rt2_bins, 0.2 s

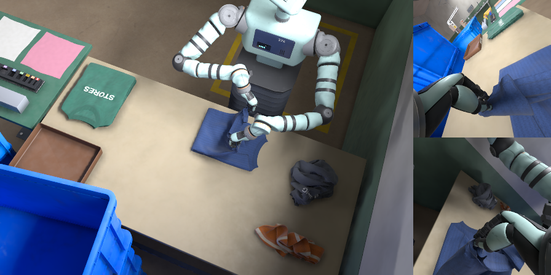R 323 -1 979, 0 1 -100, 50 87 0, 0, tips 11 32 104, 18 41 105, 4 40 105. L 534 -2 980, 0 0 -100, -50 87 0, 0, tips 12 -28 106, 18 -41 105, 2 -42 106. Base. Camera 1425 124 2671, -45 -13 -88, -37 93 5

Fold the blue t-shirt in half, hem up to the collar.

0 128 134 122 128 128 128 255 128 128 128 128 128 128 128 128 128 129 133 122 128 128 128 255 128 128 128 128 128 128 128 128 128 128 128 128
